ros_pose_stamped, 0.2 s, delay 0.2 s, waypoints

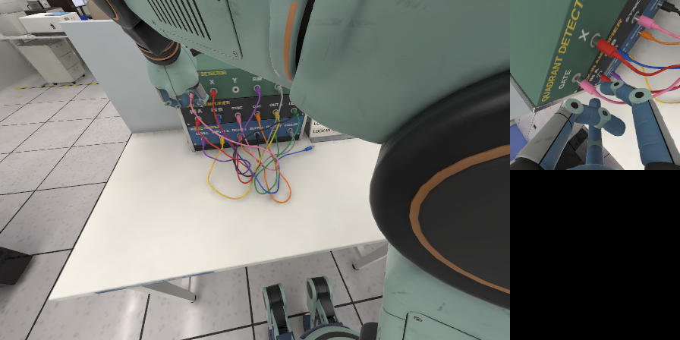R 530 298 1074, 57 0 -82, -82 0 -57, 26, tips 0 29 102, 15 8 146, -15 9 146. Base. Head -9 49. Camera 96 198 1276, 65 -10 -75, -15 -99 0
pose: {position: {x: 0.5298, y: 0.2983, z: 1.0739}, orientation: {x: -0.674, y: 0.676, z: -0.209, w: 0.213}}
gripper: {position: 0.0263}
thumb: {thumb_x: 0.0000, thumb_y: 0.0288, thumb_z: 0.1024}
index: {index_x: 0.0151, index_y: 0.0082, index_z: 0.1463}
middle: {middle_x: -0.0151, middle_y: 0.0086, middle_z: 0.1464}
base: {forward: 0.0000, left: 0.0000, turn_left: 0.000}
head: {pan: -0.150, tilt: 0.851}

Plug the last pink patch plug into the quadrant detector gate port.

pose: {position: {x: 0.5299, y: 0.2987, z: 1.0748}, orientation: {x: -0.675, y: 0.673, z: -0.211, w: 0.215}}
gripper: {position: 0.0009}
thumb: {thumb_x: 0.0000, thumb_y: 0.0287, thumb_z: 0.1024}
index: {index_x: -0.0022, index_y: -0.0018, index_z: 0.1398}
middle: {middle_x: 0.0008, middle_y: -0.0004, middle_z: 0.1404}
base: {forward: 0.0000, left: 0.0005, turn_left: 0.000}
head: {pan: -0.153, tilt: 0.851}
